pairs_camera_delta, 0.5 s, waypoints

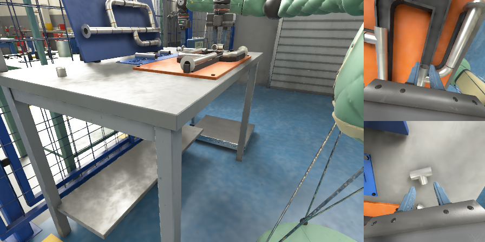R 8 -493 1236, 0 90 43, 10 -43 90, 46. L 160 -329 868, -1 90 43, 89 20 -42, 24. Camera 943, 1 -90 -43

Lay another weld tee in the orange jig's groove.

R: position x=+0 y=+0 z=+0 | L: position x=+2 y=+28 z=+5 grip=-24
